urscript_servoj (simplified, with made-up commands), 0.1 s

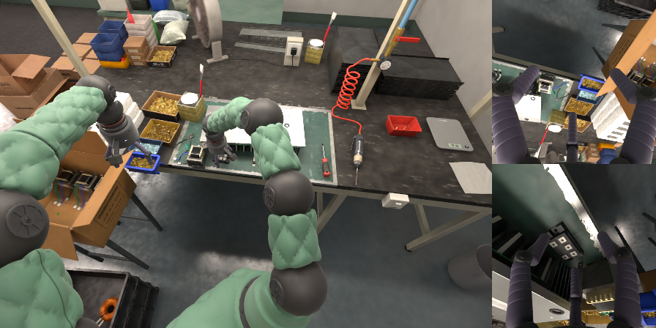R joints 15 49 11 75 -37 40 -32, 625 -342 837, 7 -9 -99, -68 73 -11, 76. L joints -26 45 1 70 -19 74 33, 591 -37 1122, 0 0 -100, 0 100 0, 102. Torso joints 254. Camera 35 -45 1715, 46 -34 -82, -60 -80 0
right: servoj([0.2698, 0.8521, 0.1855, 1.3110, -0.6450, 0.6966, -0.5523])
right: rq_move(65)
left: servoj([-0.4582, 0.7822, 0.0189, 1.2274, -0.3280, 1.2863, 0.5786])
left: rq_move(0)
set_torso([0.254])

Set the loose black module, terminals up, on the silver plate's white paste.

right: servoj([0.2807, 0.9067, 0.1860, 1.2650, -0.6517, 0.6823, -0.5525])
left: servoj([-0.4588, 0.7807, 0.0192, 1.2288, -0.3277, 1.2866, 0.5791])
